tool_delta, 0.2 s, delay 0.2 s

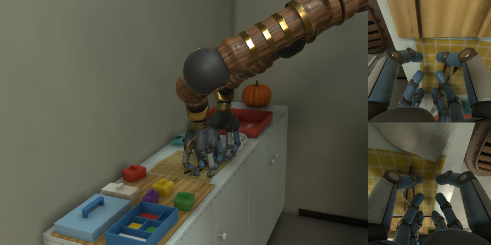R 122 597 1483, -8 98 -19, 34 -15 -93, 46, tips 0 -33 179, 33 0 179, 0 32 179, -32 0 179. L 55 597 1362, 9 98 19, -94 15 -31, 46, tips 0 33 179, 33 0 179, 0 -33 179, -33 0 179. Base. Camera 1391, -1 29 96, 100 4 0

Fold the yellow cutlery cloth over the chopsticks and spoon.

R500500503500499500501t500500500i500500500m500500500r500500500 L501501504500500500501t500500500i500500500m500500500r500500500 B500500500
